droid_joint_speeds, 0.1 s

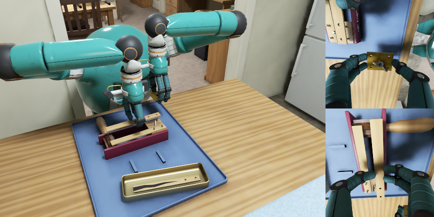R joints 149 67 -87 110 -63 91 77, 467 -110 68, -1 0 -100, -100 5 1, 14, tips 0 -17 130, 12 14 131, -12 14 131. L joints 148 51 -73 113 -62 94 -87, 388 12 91, 1 -1 -100, -100 5 -1, 53, tips 0 36 146, 12 -35 146, -12 -35 146. Torso joints 236. Base. Camera 1054 -324 531, -73 39 -56, 48 88 -1

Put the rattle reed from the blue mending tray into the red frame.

[-0.05, -0.01, -0.01, 0.07, -0.05, -0.06, 0.05, 1.00, 0.000, 0.000, 0.000, 0.000, 0.000, 0.000, 0.000, 0.000, 0.000, 0.00, 0.00, 0.00, 0.00, 0.00, 0.00, 0.00, 0.69, 0.000, 0.000, 0.000, 0.000, 0.000, 0.000, 0.000, 0.000, 0.000, 0.000, 0.000, 0.000, 0.00]
